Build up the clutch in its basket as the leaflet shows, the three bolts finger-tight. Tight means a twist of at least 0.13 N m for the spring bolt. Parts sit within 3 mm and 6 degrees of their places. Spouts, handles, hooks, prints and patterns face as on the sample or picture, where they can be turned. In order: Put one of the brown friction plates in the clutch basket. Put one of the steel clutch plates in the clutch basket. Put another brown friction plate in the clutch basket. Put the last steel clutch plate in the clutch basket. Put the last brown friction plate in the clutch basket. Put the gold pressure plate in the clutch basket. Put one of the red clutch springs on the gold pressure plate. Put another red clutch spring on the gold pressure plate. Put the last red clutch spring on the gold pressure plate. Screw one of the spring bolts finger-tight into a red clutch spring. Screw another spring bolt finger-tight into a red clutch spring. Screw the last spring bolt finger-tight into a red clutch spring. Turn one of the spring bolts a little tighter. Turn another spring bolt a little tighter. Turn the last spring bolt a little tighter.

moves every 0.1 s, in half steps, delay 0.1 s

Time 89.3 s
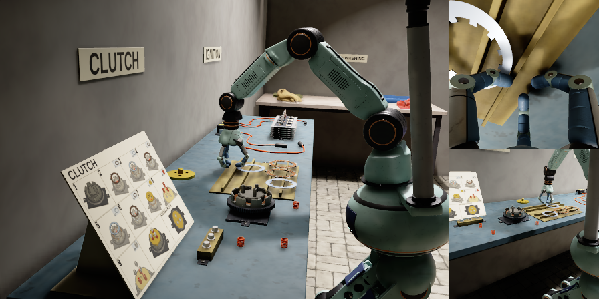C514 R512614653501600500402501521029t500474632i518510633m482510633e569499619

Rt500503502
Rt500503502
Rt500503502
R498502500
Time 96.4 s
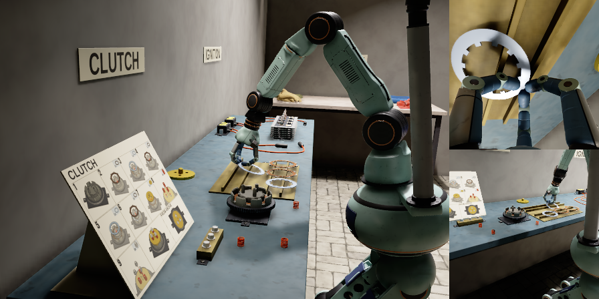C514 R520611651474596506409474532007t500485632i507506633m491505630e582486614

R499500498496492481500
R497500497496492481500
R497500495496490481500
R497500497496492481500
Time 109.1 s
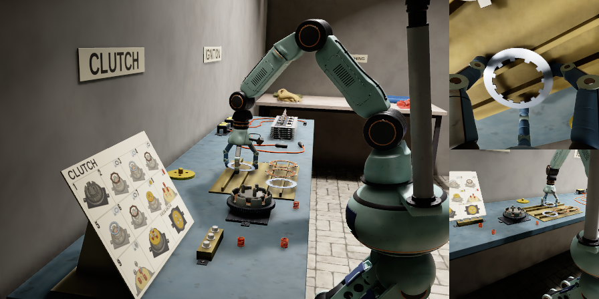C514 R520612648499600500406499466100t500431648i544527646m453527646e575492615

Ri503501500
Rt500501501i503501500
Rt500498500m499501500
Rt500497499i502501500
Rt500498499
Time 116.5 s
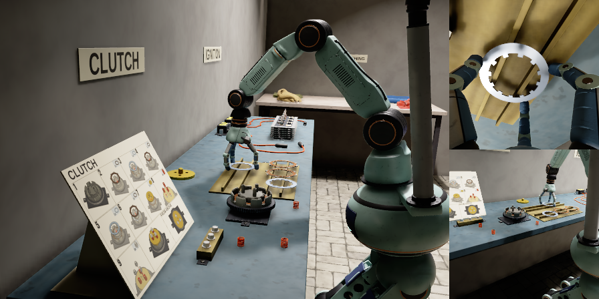C514 R518611650498600500403498524099t500426646i543525647m458525647e575492615

R501482451500512500500
R503474425502518500500
R505470409500522498500
R505468400500524498500
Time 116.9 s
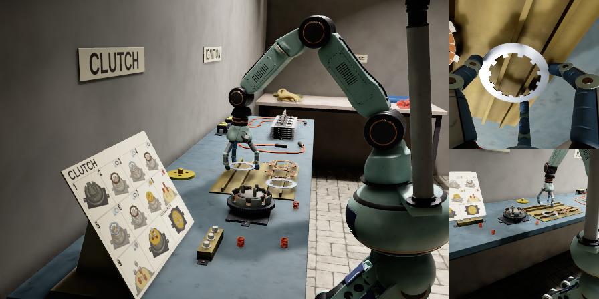C514 R519608640498600501405497532099t500426646i543525647m458525647e577489610

R504466396500526500500
R504466396498526500500
R504466396498526500500
R504468396498526500500
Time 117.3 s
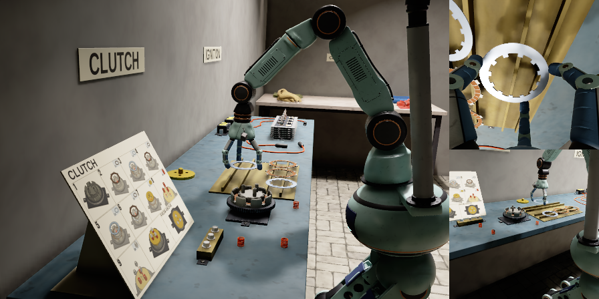C514 R520599615498600502414498552099t500426646i543525647m458525647e585481597

R505468394498526500500
R504472396498526500500
R503476392498526500500
R505484392498526500500
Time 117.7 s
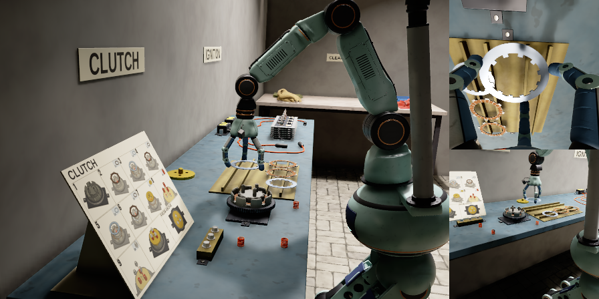C514 R521593595499600502425498566099t500426646i543525647m458525647e589478592

R505490392498526500500
R505494392500526500500
R503496394500526502500
R504502404498518501500
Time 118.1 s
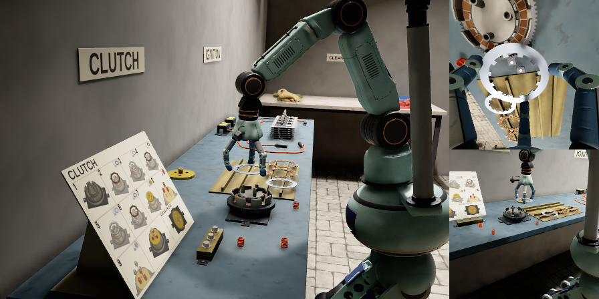C514 R522591568499600503441497581099t500426646i543525647m458525647e590478583

R504508423498508500500
R501518453498504500500
R502526476
R502518492
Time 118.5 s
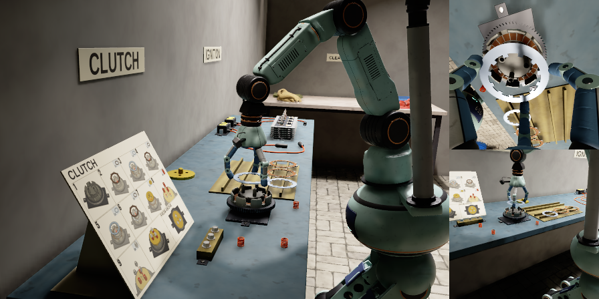C514 R522593554499600502447497585099t500426646i543525647m458525647e587480580

R500506498
hold
hold
R500510502
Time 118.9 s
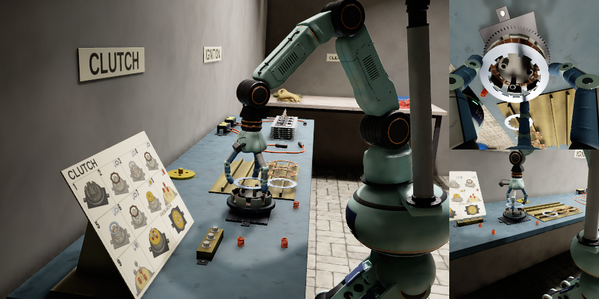C514 R523595553499600502447498585099t500426646i543525647m458525647e586481579

R500520502498500500500
R500522500
R500520500
R502522500500500502500
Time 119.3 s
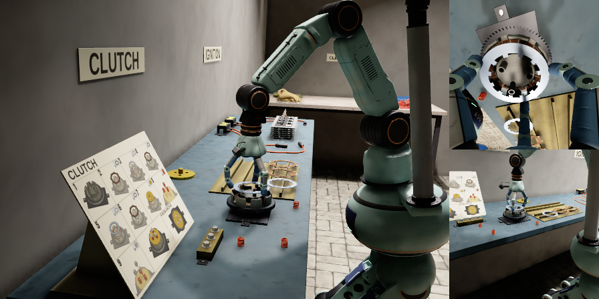C514 R522599553499600501447499585099t500426646i543525647m458525647e584482578

R502522500
R500522500
R500520500
Rt500504501
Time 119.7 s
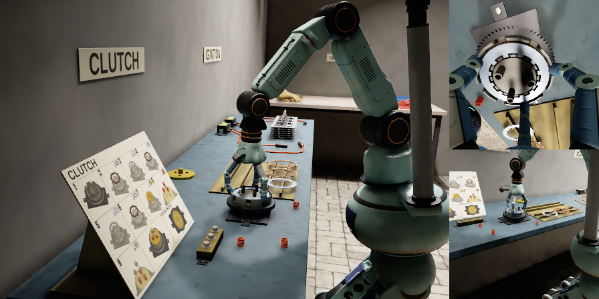C514 R523604553498600501447499585099t500426646i543525647m459525647e582483578

Ri498498500
hold
R500502500
Rt500502501i504502500m496502500
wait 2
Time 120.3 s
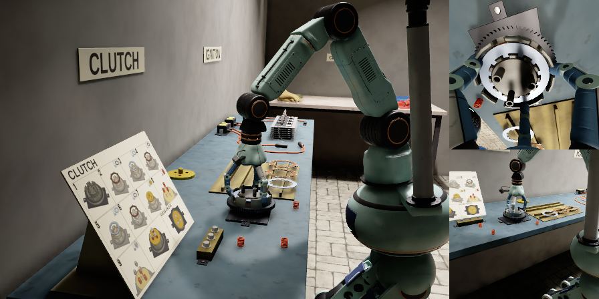C514 R523604553498600501447499585101t500426646i544526647m458526647e581484578

Rt500502501i504502500m496502500
Ri504501500m496501500
Ri504501500m496501500
Rt500502501i504502500m496502500
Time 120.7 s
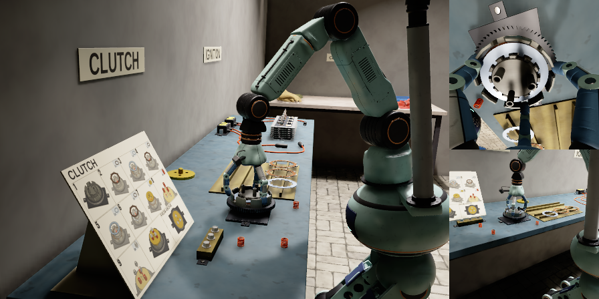C514 R523604553498600500447499585107t500426647i549528647m453529647e581484578

Rm496502500
Rt500502501i501501500m497502500
Rt500502501
hold
Rt500502501
hold
R500500500t500494500
R500490500t500495500
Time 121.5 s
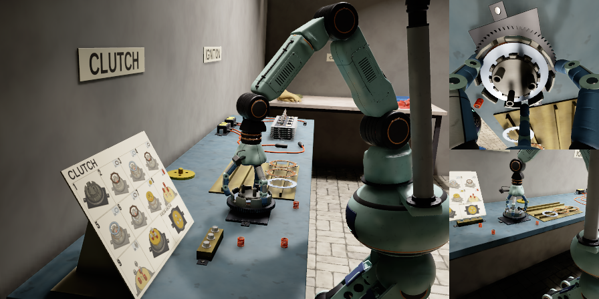C514 R523604553498600500447499585112t500426648i551529647m449531647e581483578

R500476500t500495500
R500462500t500490497
R500452500t500488495
R500454500t500488495
